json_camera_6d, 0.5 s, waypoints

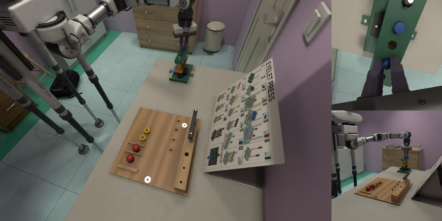R 98 -345 840, 4 59 81, -98 19 -9, 13. Base. Camera 639, -5 -59 -81
{"arm": {"position": [0.098, -0.345, 0.840], "rotation": [0.208, 0.785, -0.584, -0.977, 0.193, -0.088], "gripper": 0.013}, "base": [0.000, 0.000, 0.000]}

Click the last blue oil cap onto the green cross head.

{"arm": {"position": [0.098, -0.347, 0.838], "rotation": [0.208, 0.785, -0.584, -0.977, 0.194, -0.088], "gripper": 0.028}, "base": [0.000, 0.000, 0.000]}
